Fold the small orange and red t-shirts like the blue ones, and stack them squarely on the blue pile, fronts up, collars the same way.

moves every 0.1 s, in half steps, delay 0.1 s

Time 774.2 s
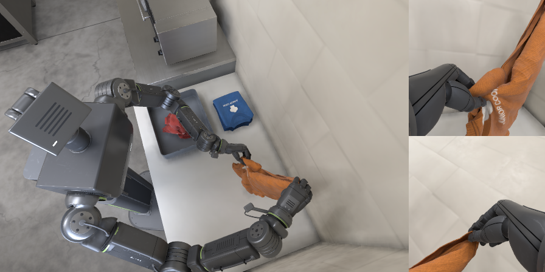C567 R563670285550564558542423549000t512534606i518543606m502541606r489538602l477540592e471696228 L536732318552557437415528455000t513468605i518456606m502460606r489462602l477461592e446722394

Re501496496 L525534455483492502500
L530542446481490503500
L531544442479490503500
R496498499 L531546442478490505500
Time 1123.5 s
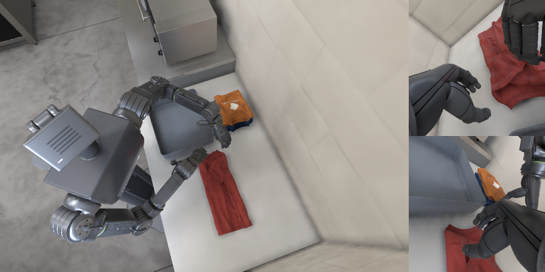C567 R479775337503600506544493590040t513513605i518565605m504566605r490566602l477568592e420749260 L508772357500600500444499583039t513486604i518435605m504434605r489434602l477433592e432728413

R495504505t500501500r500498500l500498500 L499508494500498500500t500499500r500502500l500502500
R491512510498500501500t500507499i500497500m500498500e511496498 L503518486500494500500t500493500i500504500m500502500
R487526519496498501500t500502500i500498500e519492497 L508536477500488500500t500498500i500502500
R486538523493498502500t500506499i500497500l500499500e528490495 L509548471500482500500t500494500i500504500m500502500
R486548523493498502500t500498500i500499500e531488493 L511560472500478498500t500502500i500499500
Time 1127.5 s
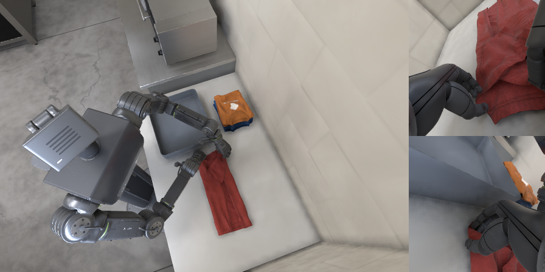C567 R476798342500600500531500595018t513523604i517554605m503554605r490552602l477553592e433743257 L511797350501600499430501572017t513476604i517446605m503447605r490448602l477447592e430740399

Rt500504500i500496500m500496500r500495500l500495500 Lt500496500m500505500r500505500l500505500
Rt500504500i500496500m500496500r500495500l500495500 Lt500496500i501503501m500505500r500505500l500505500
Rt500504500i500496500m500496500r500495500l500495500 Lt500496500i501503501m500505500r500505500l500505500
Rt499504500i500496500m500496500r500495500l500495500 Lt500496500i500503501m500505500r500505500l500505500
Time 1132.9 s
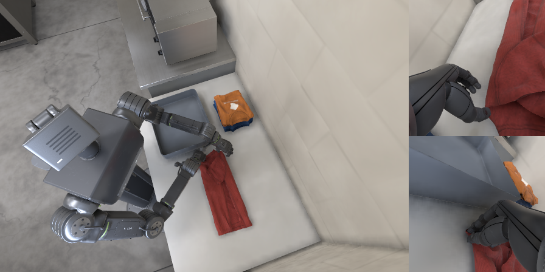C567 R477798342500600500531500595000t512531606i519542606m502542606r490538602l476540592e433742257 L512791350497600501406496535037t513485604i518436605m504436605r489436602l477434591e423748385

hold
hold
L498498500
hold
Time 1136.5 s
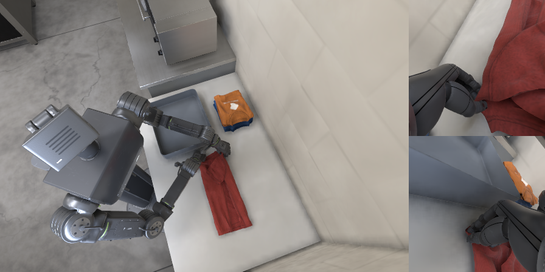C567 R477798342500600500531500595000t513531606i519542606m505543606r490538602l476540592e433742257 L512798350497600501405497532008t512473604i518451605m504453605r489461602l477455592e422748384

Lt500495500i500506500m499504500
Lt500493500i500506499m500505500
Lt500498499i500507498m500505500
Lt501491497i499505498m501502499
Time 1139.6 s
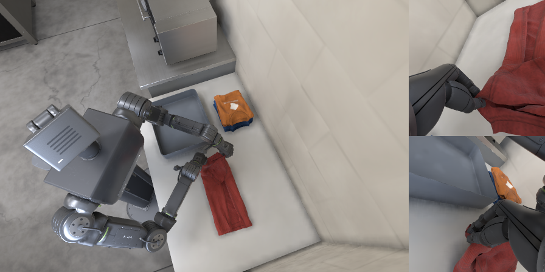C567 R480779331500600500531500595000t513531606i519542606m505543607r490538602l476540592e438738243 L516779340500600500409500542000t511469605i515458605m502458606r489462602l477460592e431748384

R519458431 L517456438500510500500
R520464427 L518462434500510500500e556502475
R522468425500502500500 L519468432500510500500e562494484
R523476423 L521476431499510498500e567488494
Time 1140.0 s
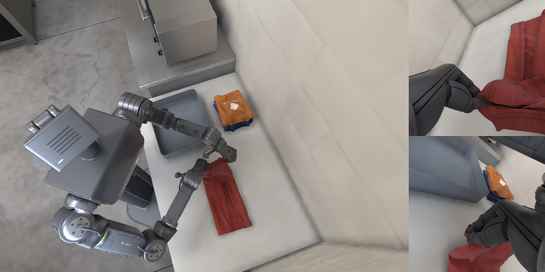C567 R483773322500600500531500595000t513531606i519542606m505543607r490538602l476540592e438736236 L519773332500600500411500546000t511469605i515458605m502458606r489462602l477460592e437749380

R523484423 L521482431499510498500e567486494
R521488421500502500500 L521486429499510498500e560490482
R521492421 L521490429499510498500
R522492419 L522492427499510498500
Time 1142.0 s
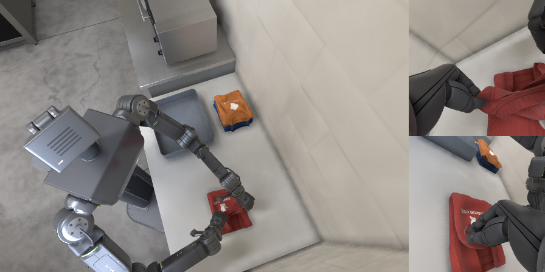C567 R502782262500600500535500594000t513531606i519542606m505543607r490538602l476540592e430727209 L536781277506600495424507565000t511468605i515458605m502458605r489462602l477460592e469741352

hold
hold
hold
hold
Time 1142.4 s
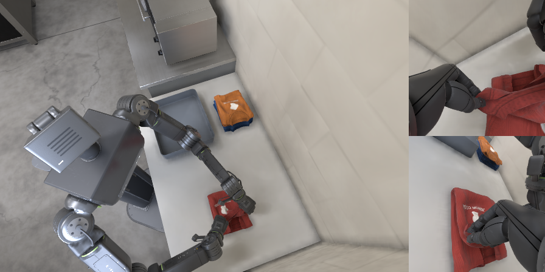C567 R503783260500600500535500594000t513531606i519542606m505543607r490538602l476540592e430727209 L537783275506600494425509565000t511468605i515458605m502458605r489462602l477460592e470740351

hold
hold
R499498504 L499500504
L501500504
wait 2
R498500501
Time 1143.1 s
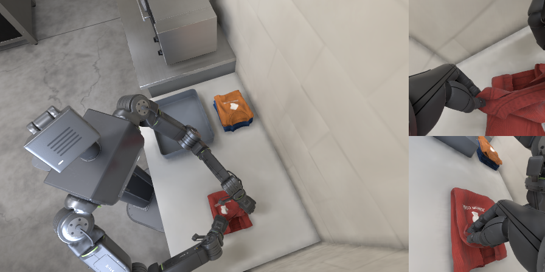C567 R503783260500600500536500593000t513531606i519542606m505543607r490538602l476540592e430727209 L537783275506600494425509565000t511468605i515458605m502458605r489462602l477460592e470740351

L498498501
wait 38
R499500498 L499502496
R498504491 L500504490500502500500
R498510483 L500510482500504500500
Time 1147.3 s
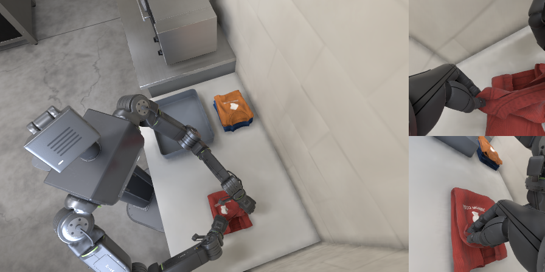C567 R503784260500600500535500594000t513531606i519542606m505543607r490538602l476540592e430727209 L537784275506600494425509565000t511468605i515458605m502458605r489462602l477460592e470740351

R497514477 L502512476500506498500
R498518473 L502516474500508498500
R498518473 L502518474500508498500
R499518477 L501518478500508500500
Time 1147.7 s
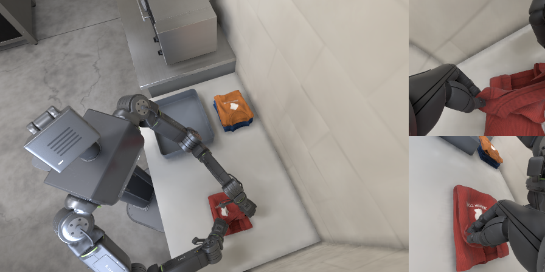C567 R503786256500600500535500593000t513531606i519542606m505543607r490538602l476540592e429727209 L538786271507600494427509568000t511468605i515458605m502458605r489462602l477460592e471739348

R500514482 L502514482
L502508490498504500500
R499504496
L498500500
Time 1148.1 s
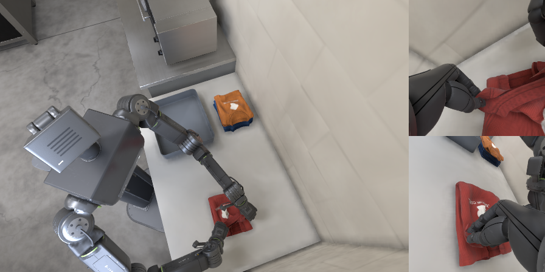C567 R503788253500600500536500593000t513531606i519542606m505543607r490538602l476540592e429727209 L538788268506600494429509570000t511468605i515458605m502458605r489462602l477460592e472738345

hold
hold
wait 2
Rt502527489i497488495m499493496r499502500l500502500 Lt504478490i502512495m502504497r500497500l499498501
Rt501509496i499503500m498506499r499511502l497512502 Lt502495497i502498500m500492500r499489501l497489503
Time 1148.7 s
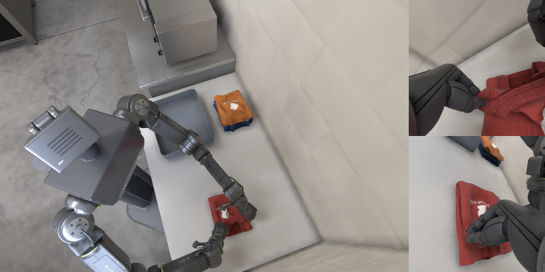C567 R503788253500600500536500593000t512531606i518543606m504543607r490539602l477540592e429727209 L538788268507600494429509570000t512468605i517458606m502458605r489462602l476460592e472738345

Rt500485499i500522501m499522500r498525501l497525502 Lt500516500i500482501m500479501r498472502l498475502
Rt501475499i500526501m500524500r500527500l500528500 Lt499526500i498471500m500476501r499472501l501470499
Rt500473499i500525498m501518499r500522498 Lt500527500i498476499m501478500r501482499
Rt500485499m500511499r502512498l501511498 Lt500515500i499485499r502491498
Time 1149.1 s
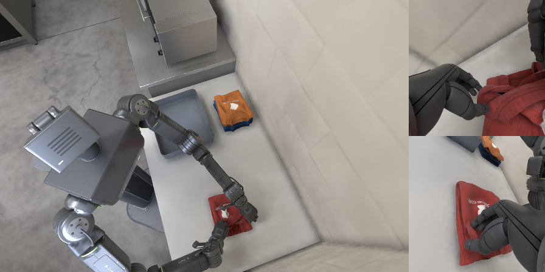C567 R503788253500600500536500593036t513516605i518563607m503564607r488564603l474566594e429727209 L538788268507600494429509570035t513484605i518437607m503437606r488435604l475433594e472738345

Rt500495499i500506498m500506499r501506499l502506499 Lt500505500i500495499r501494498l502496499
Ri500501500
hold
hold
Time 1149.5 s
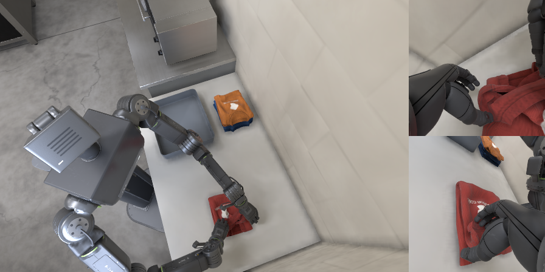C567 R503788253500600500536500593053t513507604i518572605m503572605r489572602l477574592e429727209 L538788268507600494429509570053t513493605i518428605m503428606r489427602l477426592e472738345

Rl500501500 Ll500499500
Ll499500500
hold
hold
Ll500499499
hold
hold
Ll500499499
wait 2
Ll500499499
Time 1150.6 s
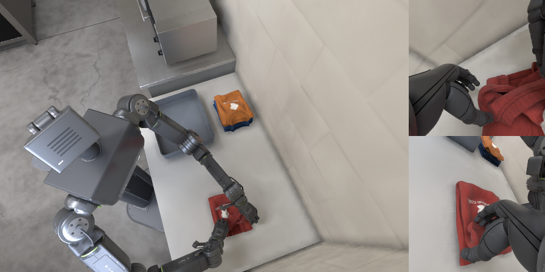C567 R503788253500600500536500593053t513507604i518572606m503572605r489572602l477575592e429727209 L538788268507600494429509570053t513493605i518428605m503428606r489427602l478431593e472738345

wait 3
R498490501500498500500 L498490501502502500500
R500482502500496500500 L497482503501506502500
R499470506500492500500 L495470505501510502500
R500464508500490500500 L494464509501514502500
R500472508 L494470507502512500500
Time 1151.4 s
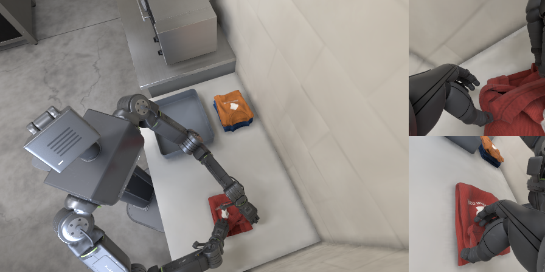C567 R503786253500600500534500594053t513507604i518572606m503572605r489572602l477575592e429727208 L538786268506600494431508572053t513493605i518428605m503428606r489427602l479432593e473738346

R499482506500494500500 L495482505502508500500
L495492503
L498496501
hold
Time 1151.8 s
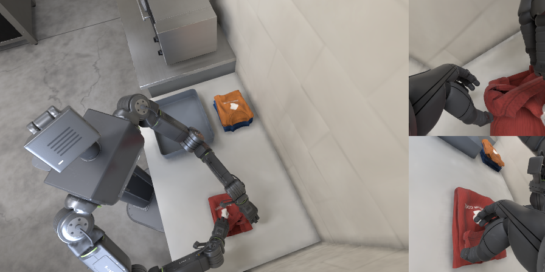C567 R503783254500600500530500595053t513507604i518572606m503572605r489572602l477575592e430725208 L538783269505600495435507575053t513493605i518428605m503428606r489427602l479432593e474737347

hold
R499498504500498500500t500501500m500499500r500499500 L497498503500502500500i500501500m500501500r500501500l498493498
R500498516500492500500t500507500i500495500m500494500r500494500l500495500 L489498512500510500500t500494500i500507500m500506500r500507500l498499498
R503498530498482500500t500513500i500489500m500488500r500488500l500489500 L482496524501518502500t500489500i500512500m500512500r500512500l499505499
R502498542498478500500t500513500i500489500m500488500r500488500 L475496535501522502500t500489500i500512500m500512500r500512500
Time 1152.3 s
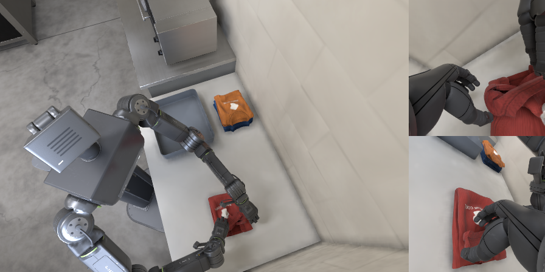C567 R503783254500600500529500596050t513508604i518571606m503571605r489571602l477573592e430725208 L537783269505600495436507576050t513492605i518430605m503430606r489429602l477429593e474737348

R503498548498476501500t500511500i500488500m500488500r500488500 L473496543503524503500t500489500i500512500m500513500r500512500l500509499
R504498552498476501500t500509500i500487500m500488500r500489500l500494499 L471498544503524503500t500489500i500511500m500512500r500512500l500510500
R504500552498476500500t500508500i500494500m500495500r500495500l500489500 L469500542503524503500t500490500i500505500m500506500r500505500l500511500
R501508546496476499500t500503500i500495499m500495499r500495500l500490500 L471508536501524502500t500495500i500505500m500504499r501504500l500505500
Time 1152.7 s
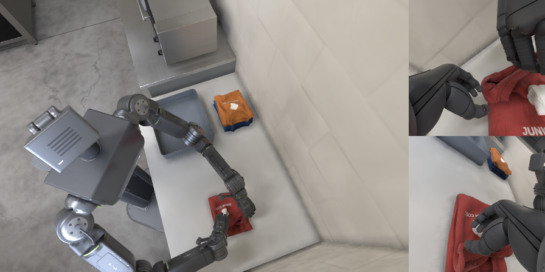C567 R504783262500600499516501599017t513524604i518553606m503553606r489554602l477561592e436725214 L533782276503600496447505584017t513477605i518447605m503448606r489447602l477443592e474737357

R501518537496478499500t500503500m500498500l500495500 L476516529501522502500t500499499i500501500r501503500l500505500
R500530525496482501500t500502499i500496499r500498500l500498500 L482528522502518500500t500494498i500505499m500504499r500508500l500508500
R500540516498486501500t501509497i500493498m500497499 L486538513500514500500t500498500i500501500m500501500r500501500l500501500
R500546510498492500500t500501500i500501500m500499500 L490546508t500494499i499503499m500501500
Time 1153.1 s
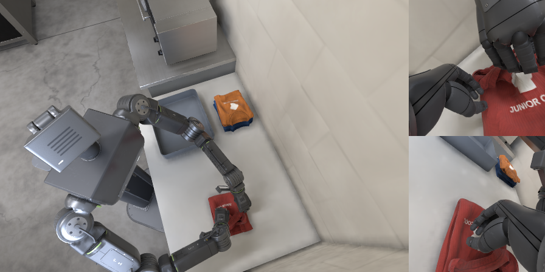C567 R505785267500600497505503600010t513527604i518550605m503551605r489550602l477553592e439726218 L530784280502600497456504590010t513472604i518450605m503450605r490451602l477449592e474737361

R499546504t500507498i500498499m500498499 L495546505t501488496i499506498m500502499
R498540501t499496501i500503501m500501500 L496540501t500501500i500499500m500499500
R498532501t500502500i500499500m500499500r500498500l500498500 L498532500
R498520501t501507497i499496499m500497499r500494500l500494500 L498520500
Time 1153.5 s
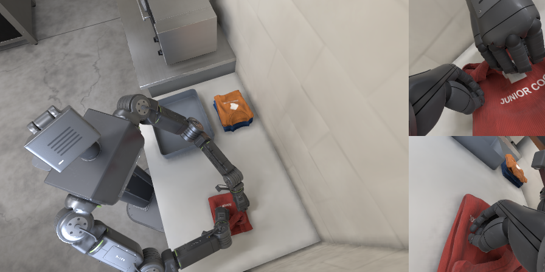C567 R505793268500600497502503600005t513531603i518548604m503549605r489550602l477552592e441728222 L529792281502600497459504591002t513466603i517453604m503451605r490450602l477448592e472738360

Rt502514495i499493498m500496499
Rt499495502i500503501m500502501r500502500l500502500 Lt500502501
Rr500505500
Rr500506500
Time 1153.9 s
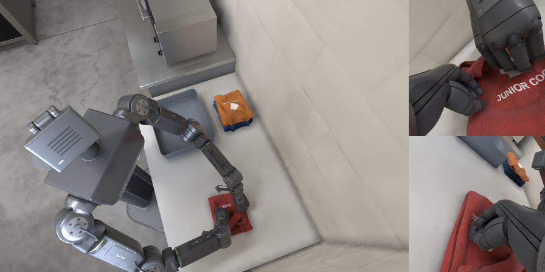C567 R505795269500600497502503600000t513535603i517547604m503548605r489548602l477549592e441728223 L529794281502600497459504591008t513471604i518450605m503451605r490450602l477448592e472739359

Lt500502501m500499501
hold
L498500501
Rr500499500
hold
Lm500499500
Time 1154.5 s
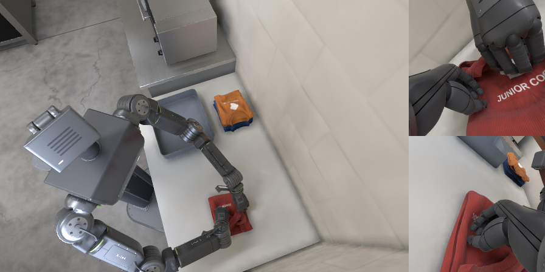C567 R505795268500600497502503600008t512529605i518550605m503550605r489551602l477552592e441728223 L529794281502600497459504591008t513471605i518450605m503450605r490450602l477448592e472739359

hold
Lt499501499
hold
Rt500497500i500503500m500503500r500503500l500503500 Lt499505499i500497500m500496500r500497500l500497500
R498502501498500500500t500491500i500509500m500509500r500508500l500508500 L498502500498500500500t500511500i500491500m500489500r500491500l500492500
R498504500496500501500t500486500i500514500m500514500r500510500l500512500 Lt500519500i500486501m500482500r500490500l499488500
R499502496t500483500i500517500m500517500r500515500l501513500 L499502496496500499500t501524499i500483500m500476499r500487500l499485500
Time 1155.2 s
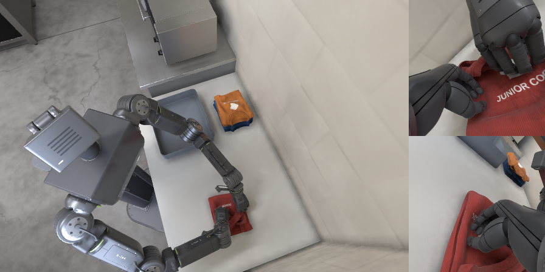C567 R505795268500600496502504600014t512526605i518553605m503553605r489554602l476555592e441728223 L529794281502600496459504591015t512475604i518447605m503447605r490446602l477445592e472739359

R498500491496500501500t501481500i500519500m500519500r500517500l501515499 L502500492495500497500t501528498i500481500m501473498r500483500l500485500
R498498489496500499500t501477499i500522499m500523499r501521500l501515498 L502500490t501529496i500477499m501472496r500480500l501485498
R499498487494500499500t501477498i500523498m500526498r501525498l500515496 L502498490495500497500t501527494i500477498m501473495r500482500l501487496
R499498487i500522494m501526496r501525496l500511495 L503496488i500478494m500477494r500486500l500488494
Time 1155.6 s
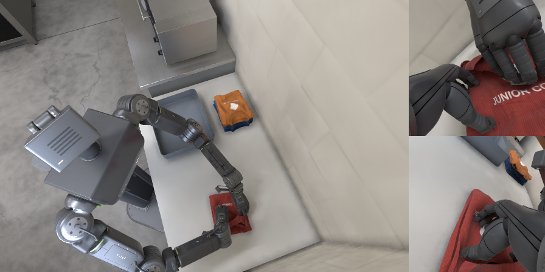C567 R505795267500600494502506600059t513504605i517576605m503575605r490574603l477574591e441728223 L529795280503600494459506591073t513506603i518424606m504416603r490426602l476425592e472739359

R501498488496500501500t500494499i500515494m501519496r500520495l499509496 L505496489494500499500t500501500i500484493m500489498r500492500l499491495
R500496490496500501500i500507496r500510497 L505496489t499491504i500494497m499507504r500494500
R500496490496500501500i500496502m500503499r499496502 L502496490496500499500i500504501m499514506
R498496489i500492504m500498501r499491504 L502496490497500497500t499493503i500507503m499512505
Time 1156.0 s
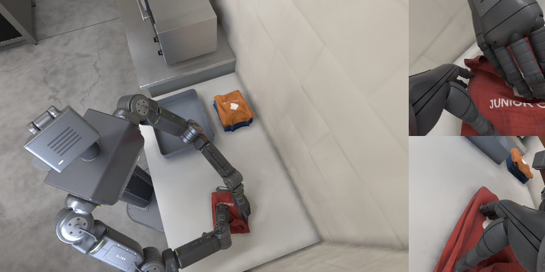C567 R505795265500600492502508600081t513489603i517598599m504601601r490600598l477586587e441727222 L530795278504600492459509591081t513517600i518404601m504398600r490412603l477415587e472739358

R499496487496500499500i500492504m499491503r499491503 L502496490497500497500t500497501
R498496489496500499500m499489504 L502496490495500497500
R498498489496500499500r500497501 L502496490m500501500
R498498489496500501500m500494502 L502498490
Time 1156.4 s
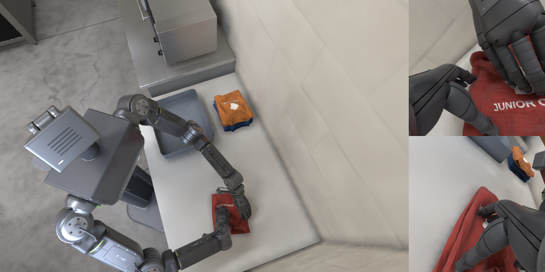C567 R505795264500599490502510599081t513490603i517590604m503595604r489591602l477587586e441727221 L531794276505599490459511591081t513511603i517412605m503410605r490410603l477415587e472739357

R498498489m500496501 L502498492496500499500
R500498492496500501500m500496501 L502498492
R500498492 L502496492497500497500
R500498492496500499500 L500496492497500497500
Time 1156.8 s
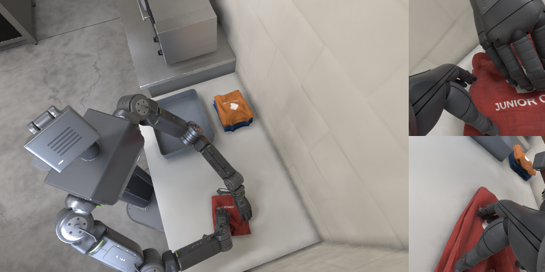C567 R505795262500599488502512599081t513490603i517589604m503590605r489590602l477587586e442726221 L532794275505599488459513590081t513511603i517413605m503410605r490410603l477414587e472739355

R498498491 L500496492
R498498491496500499500 L500498492496500499500
R498498493m500498500
R498498493 L501498494l500498499
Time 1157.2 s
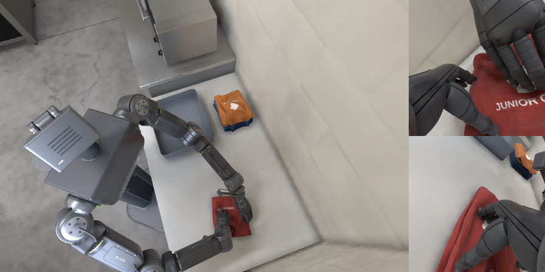C567 R506794260500599486502514599081t513490603i517589604m503589606r489590602l477587586e442726220 L532794273506599486459515590081t513511603i518412605m503410605r490410603l477414587e472739354

R499498494 L501496496499500498500
R499498494498500500500 L501496496499500498500
L501498496t499499500
R499498496 L501498496498500500500
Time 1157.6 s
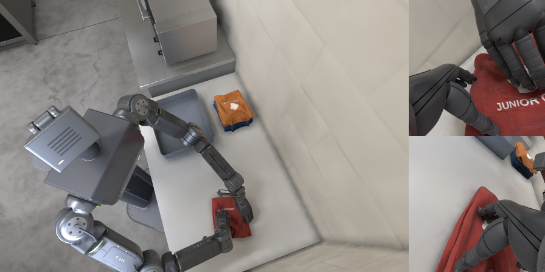C567 R506794259500599486502514599081t513490603i517589604m503589605r489590602l477587586e442725220 L532793272507599485459516590081t513511603i518412605m503410605r490410603l476412586e473739354

R499500498498500501500 Lt499500500
hold
R498500500m501499500 L498498500
hold
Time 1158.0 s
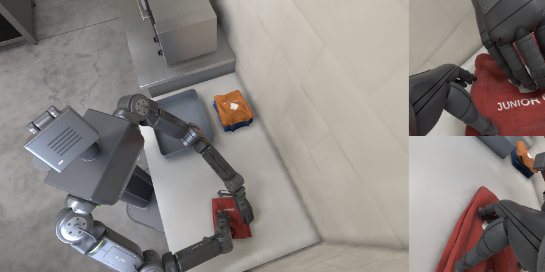C567 R506794259499599485502515599081t513490603i517589604m503589605r489590602l477587586e442725220 L533793272507599484459517590081t513511603i518412605m503410605r490410603l476412586e473738353

Rm501500500 Lt500499500
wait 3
Rm500499500
hold
Rm499500500 Lt500499500
L496498499
Lt500498500
Lt500499500
L498498501t500501500
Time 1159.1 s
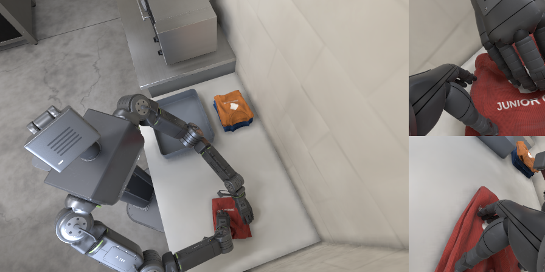C567 R506794259499599485502515599081t513490603i517589604m503590605r489590602l477587586e442725220 L533793272507599484459517590081t513509603i518412605m503410605r490410603l476412586e473739353

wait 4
R498486501m501500500 L498484500
R498470501 L498470500
R498448500500502498500 L498448501
R496434499502504499500 L498436501500498500500
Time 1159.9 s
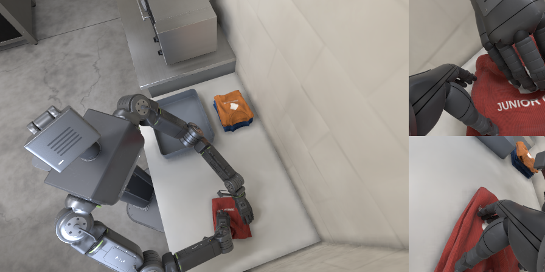C567 R506793259499599485501515599081t513490603i517589604m504590605r489590602l477587586e442725219 L533792272507599485460517590081t513510603i518412605m503410605r490410603l476412586e473738354

R496444501m499500500 L498446501
R496466501502504500500 L498466501
hold
L500494502
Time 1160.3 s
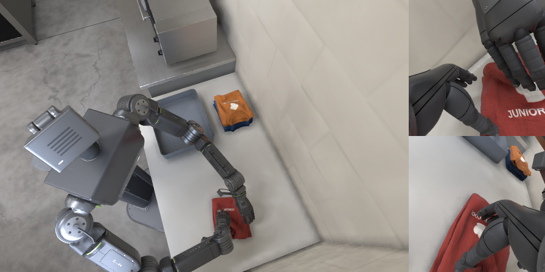C567 R506784259500599486503514599081t513490603i517589604m503590605r489590602l477587586e441722215 L532784272507599485459517590081t513510603i518412605m503410605r490410603l476412586e474738356

hold
hold
R498494501500502500500i500499501m500499500l500499501 L498494501500498500500t500499501i500501500m500501500r500501500
R495478503504510499500t500506501i500490501m500493500r500494500l500495503 L500480510504494501500t500488502i500506501m500507501r500506500l500504502
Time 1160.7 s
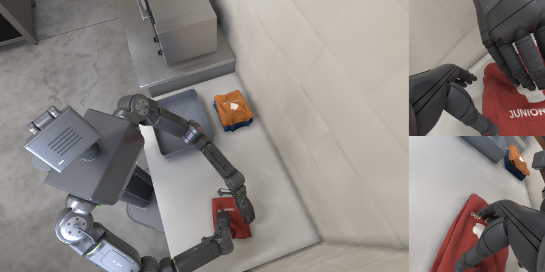C567 R506784259499599486504514599081t513490603i517589604m503589605r489590602l477587587e441722215 L533783272507599485459517589081t513510603i517413605m503410605r490410603l476412586e474738357

R493460504511522498500t500511501i500484501m500488500r500489500l500491504 L503462519505488503500t500483501i500511500m500512500r500512500l500509504
R488450507515532498500t500512501m500488500r500489500l500491504 L506452532507484504500i500508499m500512500r500511499l500508504
R483446510517536496500t500512500i500490500m500488500r500489500l500492503 L508448541507484504500t500490500i500505499m500511500r500510499l500505503
R483450512517538496500t499511500m500493500r500489500l500492501 L507456549507484504500t499496500i500507499m500510500r500510500l500508502
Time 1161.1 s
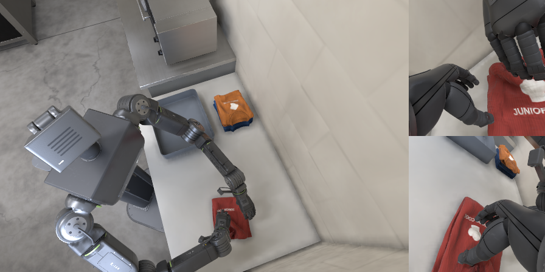C567 R505779260499600491515509598062t513501605i517574605m503577605r489578602l476578591e438722212 L533778275506599488453514587058t513494604i517424606m503423605r490422602l476420590e474737358

R482454514516538496500t499505500m500495500r500496500 L506462551507484504500t500497500i500504500m500505500r500506500l500509502
R483460519514540495500t500501500i500499500m501500500r500496500 L505468555505484503500t500498500i500504500m500504500r500505500
R481464520514540495500t501506500i500496500m500498500 L504472559505484503500t500497500i500501500m500501500r500502500
R480466524512540495500t500501500i500499500m500498500 L503476565503484503500t500490499i500504500m500503500
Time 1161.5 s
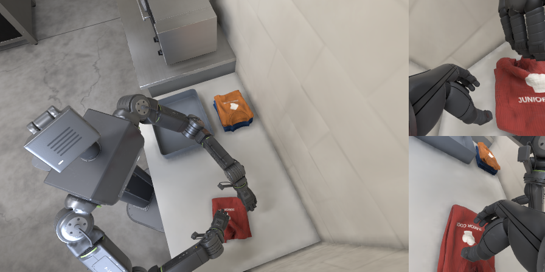C567 R502772262500600499536501593049t513508605i517569605m504572605r489570602l477570591e432723207 L535772283505599492446510583048t513490605i517429605m503430605r490430602l476429592e474737364

R479470526512540495500t500505500i500497500 L502480566503484503500t500499500i500501500m500501500
R482476524509534496500t500499500i500502500m500498500 L502486560504486501500t500503500i500501500
R484484523509526496500t500499500 L500490549504488501500
R488490514505516497500 L498494533
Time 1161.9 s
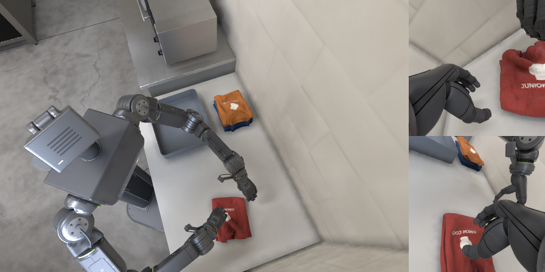C567 R500767266503600504555494583045t513511605i517568605m503569605r489569602l477571591e425725204 L535769294505600494438508578045t513489604i517431605m503432605r490431602l476430592e472736372

Lt500501500
hold
hold
hold
L495508505500504500500
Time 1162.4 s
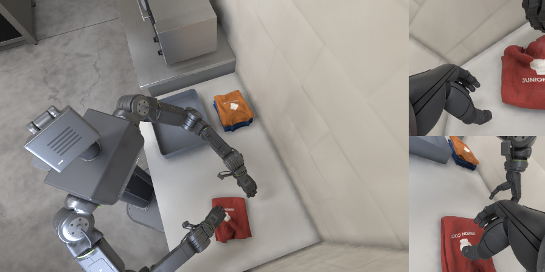C567 R499767267505600505558493581046t513510605i517569605m503569605r489569602l477571591e424725203 L535769296505600495437507577046t513490604i517431605m503432605r490431602l476430592e472736373

L491518510500510500500
L485534519500518500500
L481546526500526500500
L478552532500530500500
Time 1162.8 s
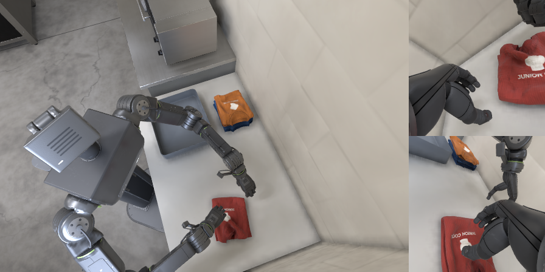C567 R499767267504600505558493581046t513510605i517569605m503569605r489569602l477571591e424725203 L534772297504600495442507581046t513490604i517431605m503432605r490431602l476430592e471736375

L478554532498530500500
L480548530500526500500
L484538523500522500500
L490524516500514500500
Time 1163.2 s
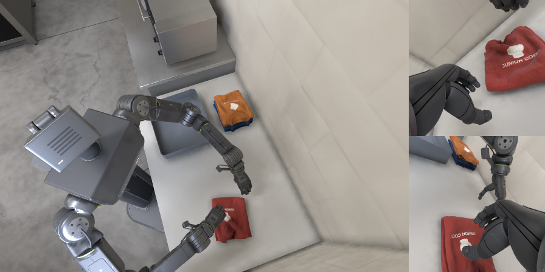C567 R499767267504600505558493581046t513510605i517569605m503568605r489569602l477571591e424725203 L531780302504600494455507589046t513490604i517431605m503432605r490431602l476430592e470736379

hold
L495504503
hold
hold
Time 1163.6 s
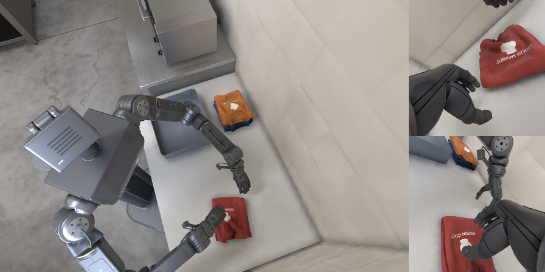C567 R499767267504600505558493581046t513510605i517569605m503569605r489569602l477571591e424725203 L530783303503600494459507591046t513490604i517431605m503432605r490431602l476430592e469735381

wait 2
R499496506504500499500
R499490520511496497500
R503478540525492492500e502506507
R506460561539490485500e502510511
